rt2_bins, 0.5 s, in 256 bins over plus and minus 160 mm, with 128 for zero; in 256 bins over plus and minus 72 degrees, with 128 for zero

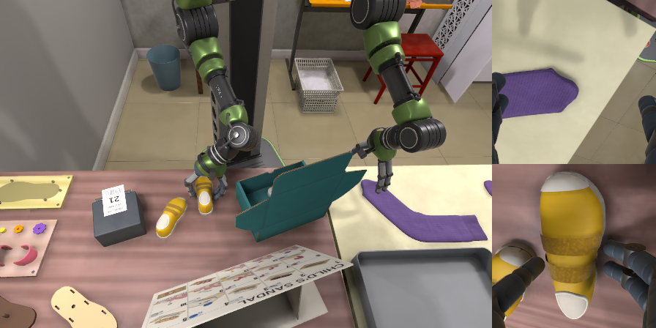R 416 -321 31, 12 -26 -96, 22 95 -23, 58, tips 0 -38 145, 12 37 147, -12 37 147. L 554 161 100, 0 0 -100, -100 0 0, 126, tips 0 75 145, 12 -74 147, -12 -74 147. Base. Camera 887 -406 795, -55 26 -79, 38 93 4

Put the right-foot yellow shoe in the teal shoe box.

0 128 128 128 128 128 128 206 128 138 126 128 120 127 128 121 127 128 128 128 128 128 128 0 128 128 128 128 128 128 128 128 128 128 128 128
